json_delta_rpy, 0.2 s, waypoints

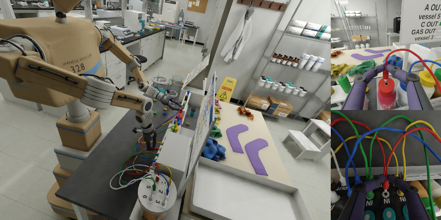R 500 -94 89, 27 11 -96, 10 98 14, 2, tips 0 -9 146, 0 10 147. L 608 200 187, 95 -27 -18, -27 -96 0, 1, tips 0 9 146, 0 -9 147. Base. Camera 563 -672 752, -5 82 -57, 97 17 16

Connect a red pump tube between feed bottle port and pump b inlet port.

{"right": {"position": {"x": 6.8, "y": 0.0, "z": 4.5}, "grip": 0.00, "thumb": {"thumb_x": 0.0, "thumb_y": 5.4, "thumb_z": -2.2}, "index": {"index_x": 0.0, "index_y": -8.3, "index_z": -3.2}}, "left": {"position": {"x": -3.4, "y": -1.1, "z": -7.9}, "grip": 0.00, "thumb": {"thumb_x": 0.0, "thumb_y": -5.6, "thumb_z": -2.4}, "index": {"index_x": 0.0, "index_y": 8.5, "index_z": -3.4}}}
